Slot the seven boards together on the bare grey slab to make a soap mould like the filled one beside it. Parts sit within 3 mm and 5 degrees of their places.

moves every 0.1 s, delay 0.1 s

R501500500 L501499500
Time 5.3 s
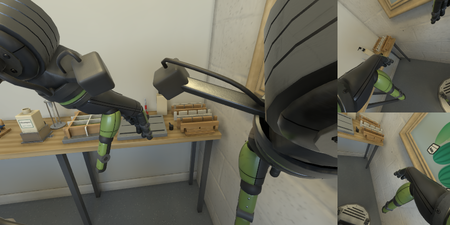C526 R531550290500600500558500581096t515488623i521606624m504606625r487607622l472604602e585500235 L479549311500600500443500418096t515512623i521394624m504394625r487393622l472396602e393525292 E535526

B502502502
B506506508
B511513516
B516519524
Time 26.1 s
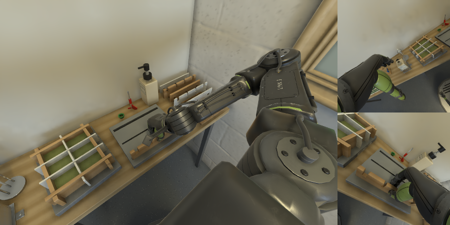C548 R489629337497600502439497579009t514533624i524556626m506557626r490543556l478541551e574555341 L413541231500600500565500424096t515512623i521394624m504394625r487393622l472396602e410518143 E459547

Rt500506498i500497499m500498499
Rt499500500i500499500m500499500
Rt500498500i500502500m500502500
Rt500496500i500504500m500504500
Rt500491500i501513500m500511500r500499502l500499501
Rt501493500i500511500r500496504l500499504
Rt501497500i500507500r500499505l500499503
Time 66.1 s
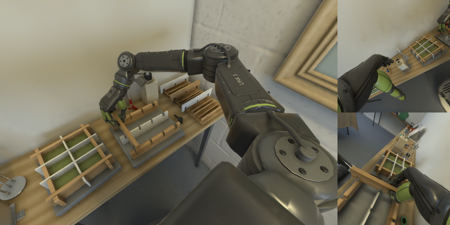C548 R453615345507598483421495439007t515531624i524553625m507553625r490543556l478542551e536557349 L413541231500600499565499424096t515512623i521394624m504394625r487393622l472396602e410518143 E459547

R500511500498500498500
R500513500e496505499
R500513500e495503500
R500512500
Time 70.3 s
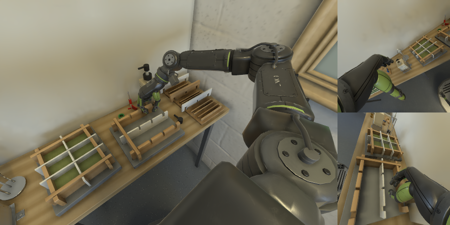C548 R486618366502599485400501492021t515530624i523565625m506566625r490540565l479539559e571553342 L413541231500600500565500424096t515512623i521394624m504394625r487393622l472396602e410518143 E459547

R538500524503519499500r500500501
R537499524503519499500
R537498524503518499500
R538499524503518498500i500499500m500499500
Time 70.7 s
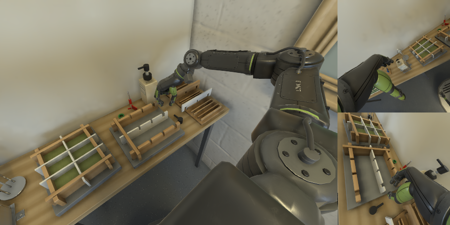C548 R503618377500599489402502520023t515528625i524566625m506566625r490540566l479539560e584554335 L413541231500600499565500424096t515512623i521394624m504394625r487393622l472396602e410518143 E459547

R537500524503519498500
R537499525503519499500
R537499525503518499500
R537499524503518499500t500502499i500501500
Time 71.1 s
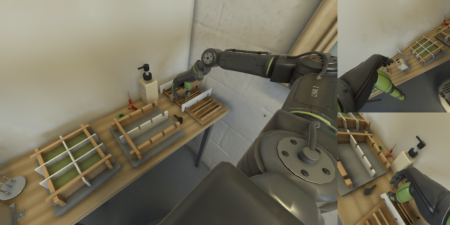C548 R520618388499600493412502547022t515528625i524565625m506565625r490540566l479539560e592554328 L413541231500600499565500424096t515512623i521394624m504394625r487393622l472396602e409518143 E459547

R536499523503519499500t500501499i500500501
R536499524503519499500
R536500524502518499500t500499500i500499500
R533501522502517499500
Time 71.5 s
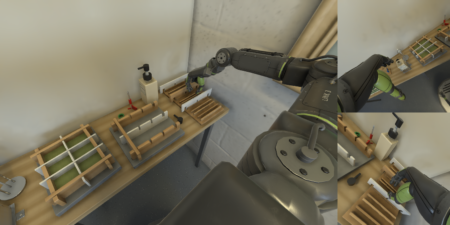C548 R537618398499600497429501570021t515529624i524565626m506565625r490540566l479539560e596554324 L413541231500600500565500424096t515512623i521394624m504394625r487393622l472396602e409518143 E459547

R525505516502513499500t500504500i500497499m500498500r500500499l500500499
R516509511502508499500t500499500i500499500m500501500r499500500l500499500
R508509506501504499500t500503500i500498500m500498500r500500499
R501507501t500498500i500501500m500501500r500500501
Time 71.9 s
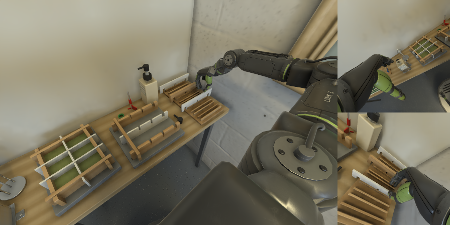C548 R545622404500600500439500579020t515530624i524563625m506565625r490540566l478539559e596554323 L413541231500600500565500424096t515512623i521394624m504394625r487393622l472396602e409518143 E459547

hold
Ri500502500m500501500
R499499500
hold
hold
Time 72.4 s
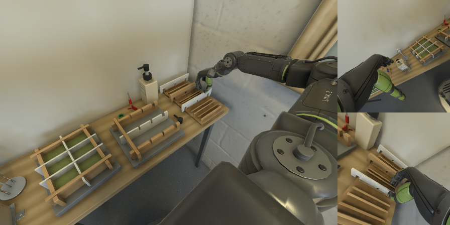C548 R545623404500600500439500579022t515528624i524565625m506565625r490540566l478538560e596554323 L413541231500600499565500424096t515512623i521394624m504394625r487393622l472396602e409518143 E459547

hold
hold
R498499499
R497499499
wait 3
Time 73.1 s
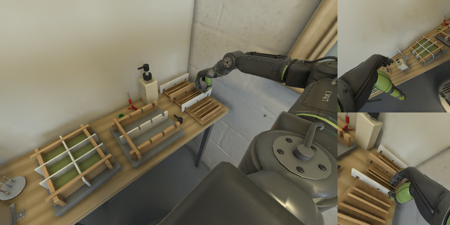C548 R545623404500600500439500579022t515528624i524565625m506565625r490540566l478538560e596554323 L413541231500600499565500424096t515512623i521394624m504394625r487393622l472396602e409518143 E459547

R499502500
R499506501
R499511501500501500500
R499514502
R499516501
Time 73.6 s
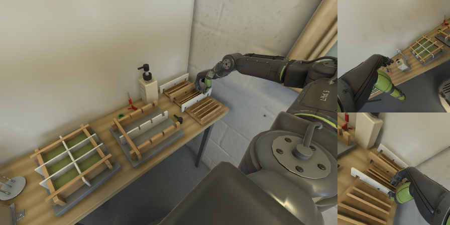C548 R545627404500600500440500580022t515528624i524565625m506565625r490540566l478538560e595554325 L413541231500600499565500424096t515512623i521394624m504394625r487393622l472396602e409518143 E459547

R499516500t500504500i500496500m500495500
R500512500
R500507500i500495500m500495500
Rt500503500i500495500m500495500
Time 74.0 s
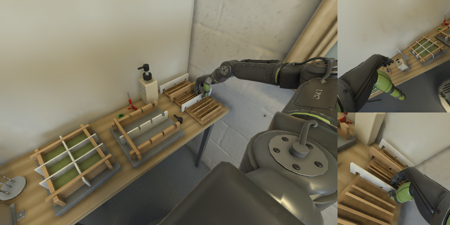C548 R545633404500600500440500580015t515532624i524562625m506561625r490540566l478538560e593555326 L413541231500600499565500424096t515512623i521394624m504394625r487393622l472396602e409518143 E459547

Ri500495500m500495500
Rt500503500i500495500m500495500
Rt500503500i500495500m500495500
Rt500503500i500495500m500495500
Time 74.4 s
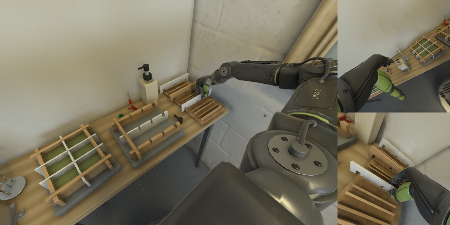C548 R545633404500600500440500580006t515534624i524556625m506555625r490540566l478538560e593555326 L413541231500600499565500424096t515512623i521394624m504394625r487393622l472396602e409518143 E459547

Rt500499500i500499500m500500499
Rt500504499i499499499m500499499r500500499l501501499
R499496500t501509497i499498498m500497498r500500497l501501497
R499491500t501511497i499496498m500496498
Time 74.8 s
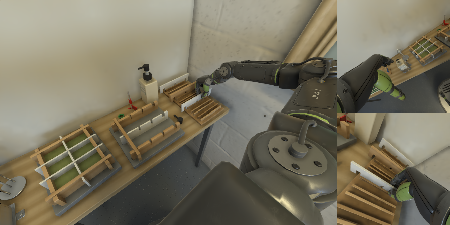C548 R545633404500600500440500580004t515535624i523554625m506554625r490540566l479539559e594555326 L413541231500600499565500424096t515512623i521394624m504394625r487393622l472396602e409518143 E459547

R499481499t501509497m499495498r500500497l501500497
R499470499t501509497i499495498r500500497l500500498
R500462499r500500497l500500498
R499457499500499499500r500500497l500500498
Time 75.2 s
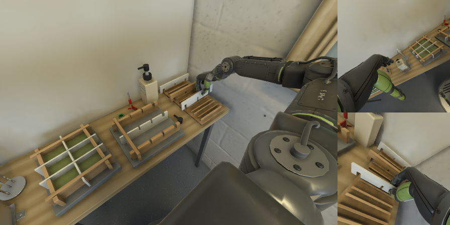C548 R545624404500600500440500580002t515536624i523553625m506553625r490540562l479539556e596554323 L413541231500600499565500424096t515512623i521394624m504394625r487393622l472396602e409518143 E459547

R494462496500497499500r500500497l500501498
R487470492500493500500
R479481487499488500500r500501497l500501498
R472490482499484500500
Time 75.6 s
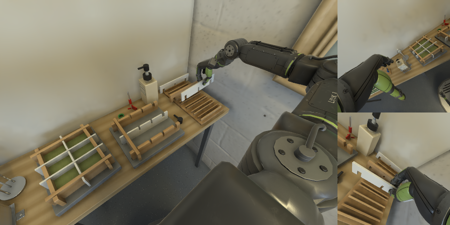C548 R541609402500600500434500575002t515536624i523553625m506553625r490540559l479540553e597553322 L413541231500600499565500424096t515512623i521394624m504394625r487393622l472396602e409518143 E459547

R468495480500482500500
R467497479500482500500r500501499l500501499
R466498478499481500500
R466498478499481500500
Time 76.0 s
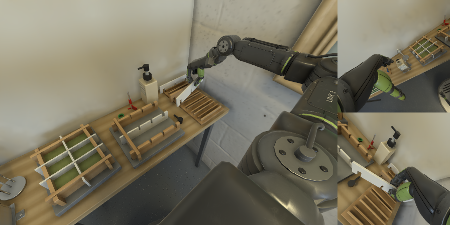C548 R527607394500600500416501555002t515536624i523553625m506553625r490541557l478541552e594553325 L413541231500600499565500424096t515512623i521394624m504394625r487393622l472396602e409518143 E459547

R466498478499481500500t500509498m500495498r499501499
R467497479499482500500
R467497479500481500500
R467497479500481500500e484498513
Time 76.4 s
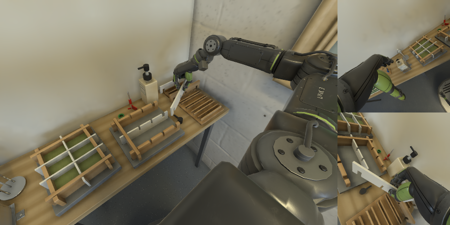C548 R513607384501600499404501529002t515536624i523553625m506552625r490542556l478542551e589553330 L413541231500600499565500424096t515512623i521394624m504394625r487393622l472396602e409518143 E459547

R467497478499481500500e482497514 Le498500500
R467497479499482500500e480499516
R467498479500482500500e478501516
R467497479500481500500e476500516
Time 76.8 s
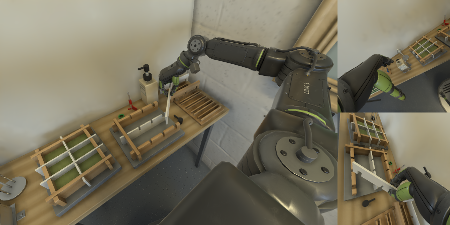C548 R498606375502600498400502500002t515536624i523553625m506552625r490542556l478542551e580553337 L413542231500600499565500424096t515512623i521394624m504394625r487393622l472396602e409518143 E459547

R468497479499481500500e474499515
R467498478499482500500e473500514
R467498478499482500500e471500513
R467498479499481500500e468500513
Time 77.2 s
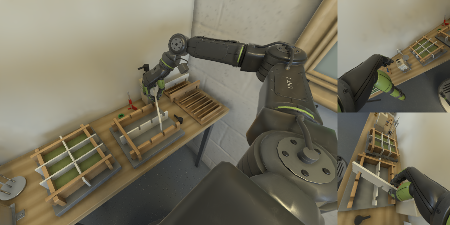C548 R484605366502600498404502472002t515536624i523553625m506552625r490542556l478542551e568553343 L413541231500600499565500424096t515512623i521394624m504394625r487393622l472396602e409518143 E459547

R468497479500481500500e467500512
R469499479500482500500e467501510
R474504483499486501500
R481511488499490501500
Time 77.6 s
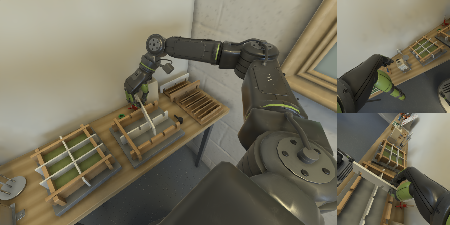C548 R470605358503600498416501446002t515536624i523553625m506552625r490542556l478542551e554553348 L413541231500600499565500424096t515512623i521394624m504394625r487393622l472396602e410518143 E459547

R491517493500494500500t500510496i499496499r500501500
R497520497
R500516499
R501509500
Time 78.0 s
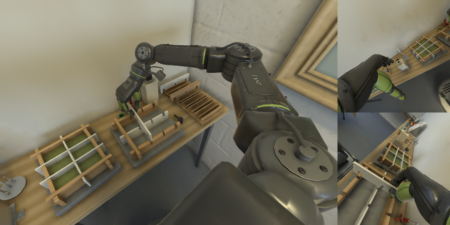C548 R466613355503600498420501440002t515536624i523554625m506552625r490543556l478542551e551557348 L413541231500600499565499424096t515512623i521394624m504394625r487393622l472396602e410518143 E459547

R501503500
hold
hold
hold
hold
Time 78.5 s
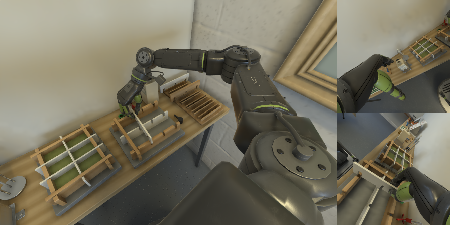C548 R466615355503600498420501440002t515536624i523554625m506552625r490543556l478542551e551557348 L413541231500600499565499424096t515512623i521394624m504394625r487393622l472396602e410518143 E459547

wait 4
R501499500
R502499500
hold
hold
hold
R500500499498498500500
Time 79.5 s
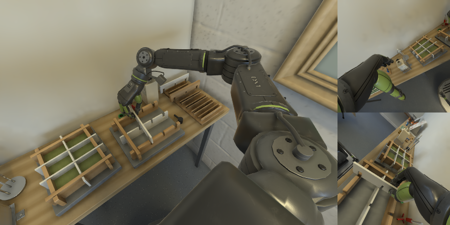C548 R466615355503600498420501440002t515536624i523554625m506552625r490543556l478542551e551557348 L413541231500600499565500424096t515512623i521394624m504394625r487393622l472396602e410518143 E459547

R500501499496497501500
R500504500493497501500t499509497m500495497
R500508500492496501500
R500512499493497501500
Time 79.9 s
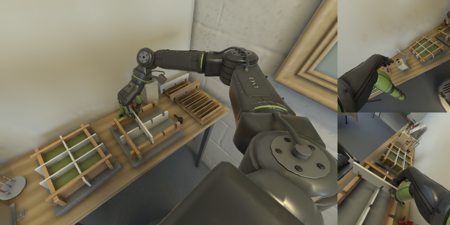C548 R466616355502600490422495437002t515536624i523553625m506552625r490543556l478542551e548560348 L413541231500600499565500424096t515512623i521394624m504394625r487393622l472396602e410518143 E459547

R500513499496498501500
R501513500
R501512499500500500500e498502500
R500511499
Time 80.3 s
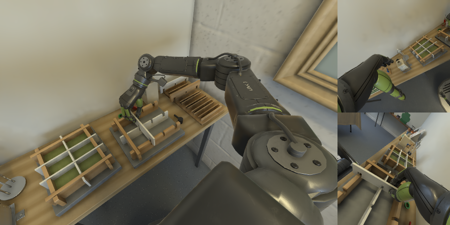C548 R466623355501599485424491435002t515536624i523553625m506552624r490543556l478542551e547563348 L413541231500600499565499424096t515512623i521394624m504394625r487393622l472396602e410518143 E459547

R500508500
R501506500
R501503500
hold
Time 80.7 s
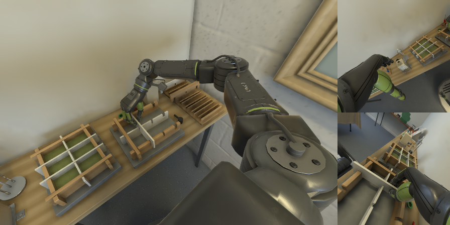C548 R466626355501599485424491436002t515536624i523553625m506552624r490543556l478542551e546565348 L413541231500600499565499424096t515512623i521394624m504394625r487393622l472396602e410518143 E459547

hold
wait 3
R500500499
R500502499501500500500
R500504499502499501500
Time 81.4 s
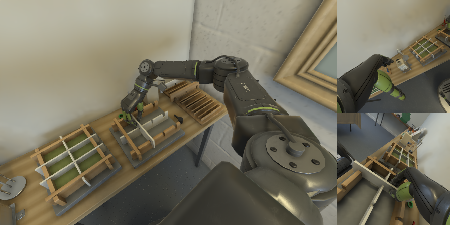C548 R466627355501599486424492436002t515536624i523553625m506552624r490543556l478542551e546565348 L413541231500600499565499424096t515512623i521394624m504394625r487393622l472396602e410518143 E459547

R500505499502499501500
R500506499
R500506499501500500500t500507498i500497499m499496498
R500505500t500502500i500499500m500499500
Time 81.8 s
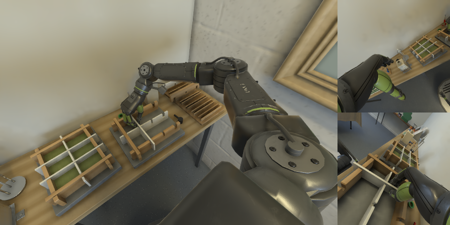C548 R466630354501599488425492435002t515536624i523553625m506552624r490543556l478542551e546566348 L413541231500600499565500424096t515512623i521394624m504394625r487393622l472396602e410518143 E459547

R500503500t500499500i500501500m500501500
Rt500497500i500503500m500503500
Rt500495500i500505500m500505500
Rt500492500i500511500m500511500r500498503l501498502
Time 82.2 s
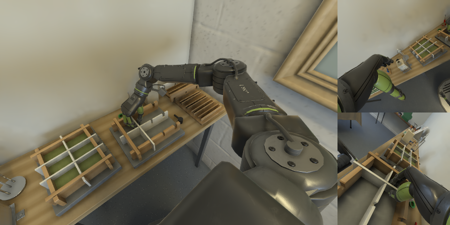C548 R466631355501599488425493435006t515534624i523555625m506554624r490543556l478542551e546566348 L413541231500600499565500424096t515512623i521394624m504394625r487393622l472396602e410518143 E459547

Rt500496500i500509500r500497504l500499503
Rm500506501r500499505l501498506
Rm500502501r500500503
R501498499r500500502l500500503
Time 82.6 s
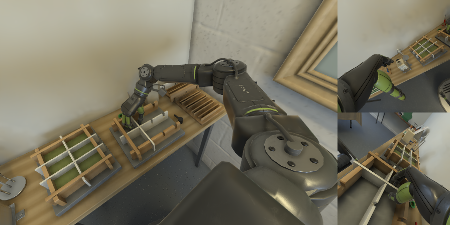C548 R466631355501599488425493435021t515528624i523565625m506564625r490541561l478540556e546566348 L413541231500600499565499424096t515512623i521394624m504394625r487393622l472396602e410518143 E459547

R501494499r500500502l500500502
R501489500r500500502l500500502
R501480500r500500502
R503474501500501500500r500500502
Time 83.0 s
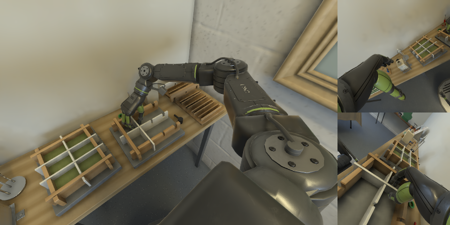C548 R466628354501599488425493435021t515529624i523565625m506565625r490541563l478539559e547565348 L413541231500600499565499424096t515512623i521394624m504394625r487393622l472396602e410518143 E459547

R509475506500504500500r500500502e513486500
R516481512501508501500
R524489520501513501500
R531495525501516500500
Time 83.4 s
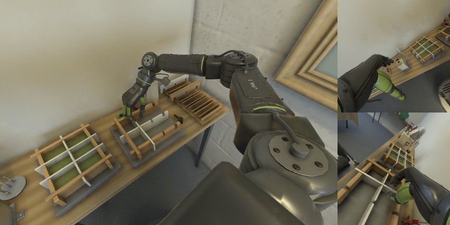C548 R471619358499599489419493442021t515529624i523565625m506565625r490541565l478539559e556560347 L413541231500600499565499424096t515512623i521394624m504394625r487393622l472396602e410518143 E459547

R534499527501518500500
R533500527501518501500
R533499528501518501500e528494490
R533499527501518501500
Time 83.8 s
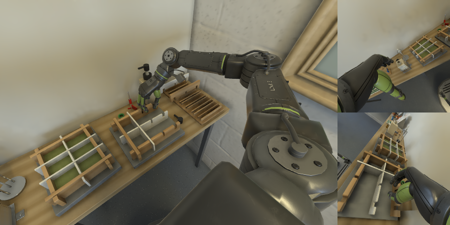C548 R485618370495600492406493465021t515529624i523565625m506565625r490541566l478539559e569559343 L413541231500600499565500424096t515512623i521394624m504394625r487393622l472396602e409518143 E459547

R533499527501518501500
R533500527501518500500
R534499528502518500500
R533499528502518501500
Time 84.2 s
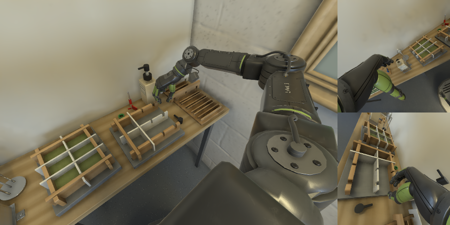C548 R500619383493600495401492492021t515529624i523565625m506565625r490541566l478539559e579558337 L413542231500600499565500424096t515512623i521394624m504394625r487393622l472396602e409518143 E459547

R530499528501518501500
R526500529501518500500
R518499532501518500500
R511499535501518501500
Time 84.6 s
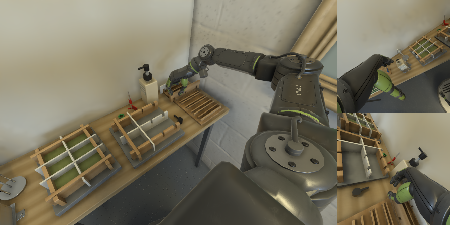C548 R513619396491600499402491520021t515529624i523565625m506565625r490541566l478539559e583557335 L413541231500600500565500424096t515512623i521394624m504394625r487393622l472396602e409518143 E459547

R505499537502518501500
R502499539502518500500e485498510
R501499539502518500500e482499511
R501498539502518501500
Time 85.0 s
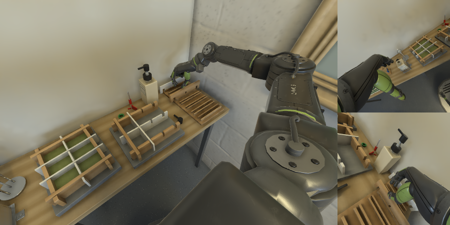C548 R516618413490599504412489546021t515529624i523565625m506565625r490541566l478539559e576557339 L413541231500600499565500424096t515512623i521394624m504394625r487393622l472396602e409518143 E459547

R501500538501518501500
R501500538501518500500
R501500537502518500500
R501501534502517500500
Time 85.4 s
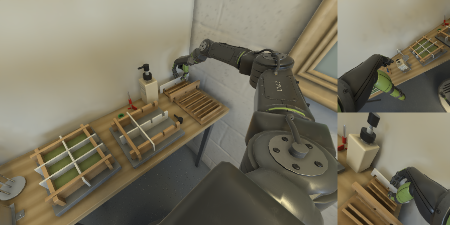C548 R517618430491599508428488568021t515529624i523565625m506565625r490541566l478539559e565559344 L413541231500600499565500424096t515512623i521394624m504394625r487393622l472396602e409518143 E459547

R500505525501512500500
R500509516501508500500
R500509508
R500507502
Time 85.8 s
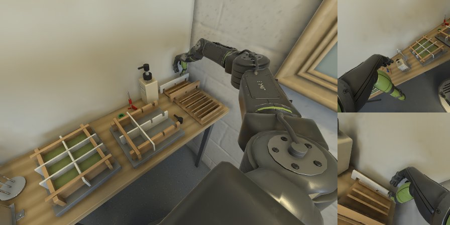C548 R518621440492599511440486579021t515529624i523565625m506565625r490541566l478539559e556562346 L413541231500600499565500424096t515512623i521394624m504394625r487393622l472396602e410518143 E459547

R500503499
hold
hold
hold
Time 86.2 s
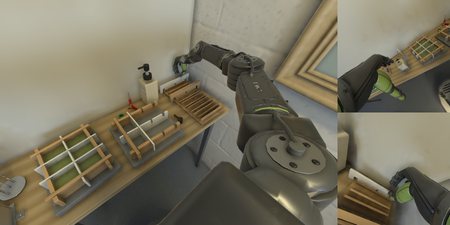C548 R518623440492599511440486579021t515529624i523565625m506565625r490541566l478539559e556563346 L413541231500600499565499424096t515512623i521394624m504394625r487393622l472396602e409518143 E459547

hold
R499498499
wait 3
R500501498
R500505498
R501510499500501500500
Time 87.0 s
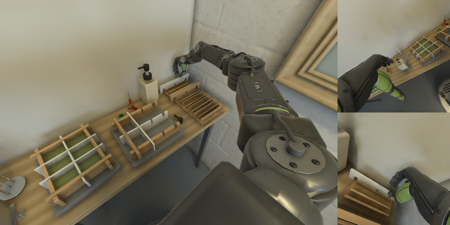C548 R518624440492599511440486579021t515529624i523565625m506565625r490541566l478539559e556563346 L413541231500600499565500424096t515512623i521394624m504394625r487393622l472396602e409518143 E459547

R500514500
R499515501
R499515500500500500500t500504500i500495500m500495500
R499511500
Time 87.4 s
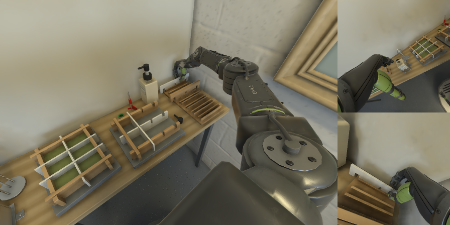C548 R518631440492599511441486579020t515529624i524564625m506564626r490541566l478539559e552568346 L413541231500600499565500424096t515512623i521394624m504394625r487393622l472396602e410518143 E459547

R499506500t500504500i500495500m500494500
R500502500t500503500i500495500m500494500
Rt500503500i500495500m500494500
R499499499t500503501i500495500m500494500
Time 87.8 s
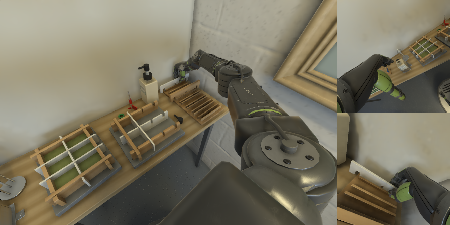C548 R518633441492599511441486579008t515534624i524557626m506556626r490541566l478539559e550569346 L413541231500600499565500424096t515512623i521394624m504394625r487393622l472396602e409518143 E459547

Rt500504501i500495500m500495500
Rt500501500i500495500m500499499
Rt500504498i500499499m500498498
R500498499t501508497i499498499m499496498r500500499l501500499
